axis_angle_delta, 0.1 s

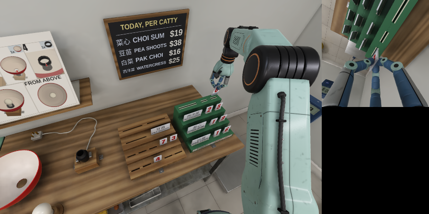R 578 -210 1041, -2 1 -100, 98 19 -2, 0, tips 0 -11 146, 6 4 146, -5 4 146. Base. Head -10 48. Camera 50 195 1535, 66 -12 -74, -18 -98 0

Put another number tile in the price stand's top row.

position: 0.4 -0.5 -1.6; rotation: -0.67 -0.74 -0.01 0.5; gripper: 0.8; thumb: 0.0 1.6 -0.9; index: -1.9 -1.0 -1.3; middle: 1.9 -1.2 -1.5
head: 0.0 0.1
